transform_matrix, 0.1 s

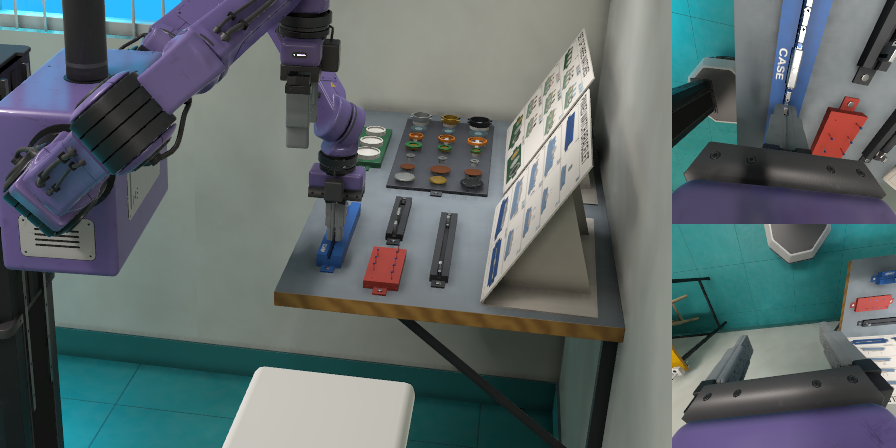R 387 -173 391, 0 0 -100, 0 100 0, 94. L 406 273 40, 0 0 -100, 100 -8 0, 4. Base. Camera 530 -1562 868, -6 91 -40, 100 8 3
right matrix: -1.000 0.000 0.000 0.387 0.000 1.000 0.001 -0.173 0.000 0.001 -1.000 0.391; gripper: 0.094
left matrix: 0.075 0.997 0.000 0.406 0.997 -0.075 0.000 0.273 0.000 0.000 -1.000 0.040; gripper: 0.004
base: 0.000 0.000 0.000

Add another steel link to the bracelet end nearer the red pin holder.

right matrix: -1.000 0.001 0.000 0.387 0.001 1.000 0.001 -0.173 0.000 0.001 -1.000 0.391
left matrix: 0.076 0.997 0.002 0.406 0.997 -0.076 0.001 0.280 0.001 0.002 -1.000 0.038; gripper: 0.000
